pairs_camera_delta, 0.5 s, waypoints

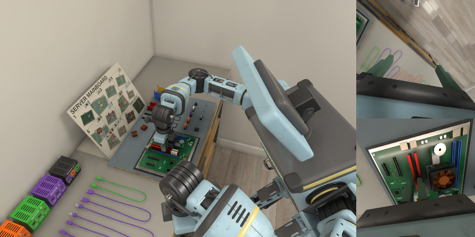R -62 132 1124, 0 72 69, 33 -65 68, 11. L 7 282 643, 0 72 69, 18 68 -71, 110. Base. Camera 947, 0 -72 -69

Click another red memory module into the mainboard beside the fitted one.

R: position x=-1 y=-2 z=-2 rotation rx=-0.1 ry=-0.1 rz=+0.6 grip=-11 | L: position x=+0 y=+0 z=+0 | base forward=+0 left=+0 turn_left=+0.0
